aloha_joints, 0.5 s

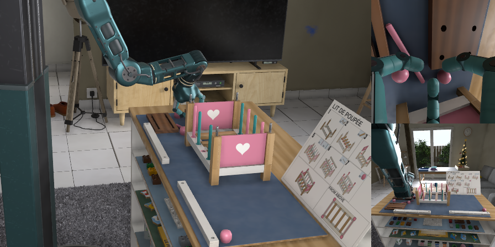R joints -29 18 81 29 -108 40, 434 267 67, 30 25 -92, 95 -20 26, 30, tips 0 -24 137, 20 12 136, -20 12 136. Torso joints 745. Base. Camera 466 -1671 795, -3 93 -36, 100 5 4
[-0.508, 0.313, 1.418, 0.508, -1.887, 0.694, 0.20, 0.000, -0.024, 0.137, 0.020, 0.012, 0.136, -0.020, 0.012, 0.136, 0.745, 0.000, 0.000, 0.000]

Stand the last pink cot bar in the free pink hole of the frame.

[-0.427, 0.325, 1.365, 0.698, -1.752, 1.197, 0.21, 0.000, -0.024, 0.137, 0.020, 0.012, 0.136, -0.020, 0.012, 0.137, 0.745, 0.000, 0.000, 0.000]
